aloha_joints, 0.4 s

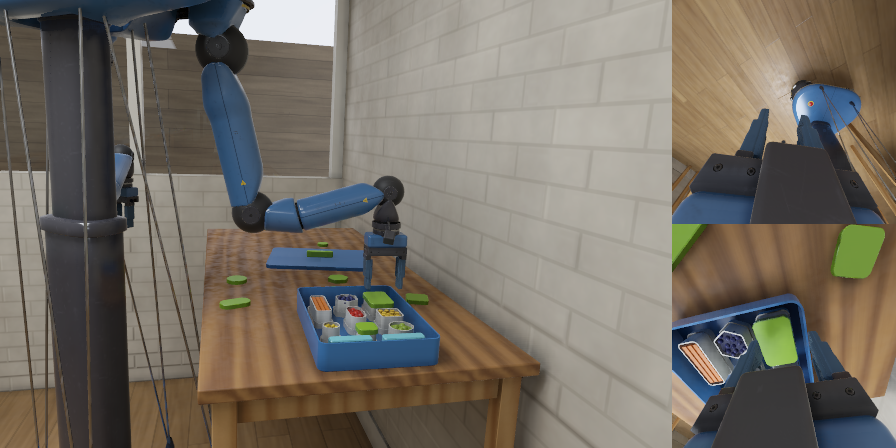R joints 61 5 102 0 -107 -96, 267 -552 79, 0 -1 -100, 58 -81 0, 68. L joints 36 -5 119 0 -114 -36, 329 400 108, 0 0 -100, 0 -100 0, 42. Torso joints 788. Base. Camera -833 -949 434, 89 43 -18, 44 -90 4
[0.634, -0.088, 2.074, -0.002, -1.989, -0.637, 0.45, 1.060, 0.093, 1.777, -0.003, -1.867, -1.683, 0.72, 0.788, 0.000, 0.000, 0.000]

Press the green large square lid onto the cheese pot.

[0.637, -0.089, 2.074, -0.001, -1.989, -0.639, 0.45, 0.910, 0.313, 1.487, -0.006, -1.797, -1.361, 0.77, 0.788, 0.000, 0.000, 0.000]
